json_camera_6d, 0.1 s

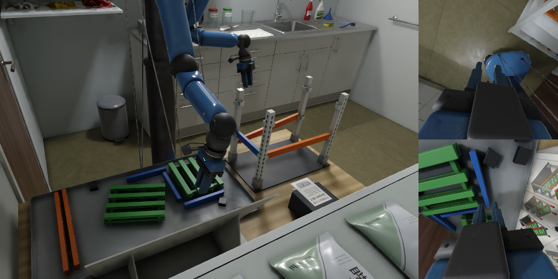R -25 151 925, -29 85 43, 45 52 -73, 19. L 209 -299 1567, 16 89 42, -70 40 -60, 29. Base. Camera 730, 5 -83 -56
{"right": {"position": [-0.025, 0.151, 0.925], "rotation": [0.845, 0.017, 0.535, 0.449, 0.521, -0.726], "gripper": 0.019}, "left": {"position": [0.209, -0.299, 1.567], "rotation": [0.701, 0.198, -0.685, -0.696, 0.401, -0.596], "gripper": 0.029}, "base": [0.000, 0.000, 0.000]}

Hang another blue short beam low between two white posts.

{"right": {"position": [-0.038, 0.167, 0.936], "rotation": [0.834, 0.028, 0.551, 0.461, 0.513, -0.724], "gripper": 0.019}, "left": {"position": [0.209, -0.299, 1.567], "rotation": [0.701, 0.199, -0.685, -0.696, 0.401, -0.596], "gripper": 0.029}, "base": [0.000, 0.000, 0.000]}
